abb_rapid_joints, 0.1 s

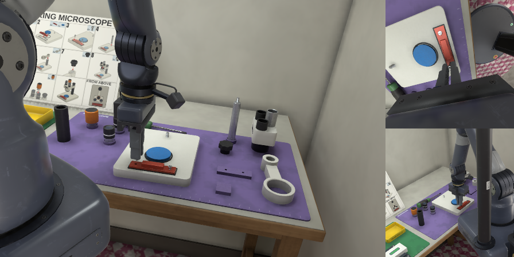R joints -10 43 116 0 21 74, 374 54 839, 0 0 -100, -90 -43 0, 8. Torso joints 547. Base. Camera -58 -331 1177, 78 46 -43, 54 -84 9
MoveAbsJ [-9.7,43.2,116.1,0.2,20.7,74.3], vmax, fine, tool0;
g_MoveTo 7.9;
Set_torso [546.7];
Set_base [0.0,0.0,0.0];

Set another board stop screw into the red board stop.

MoveAbsJ [-9.9,43.9,116.2,0.2,19.9,74.5], vmax, fine, tool0;
g_MoveTo 0.0;
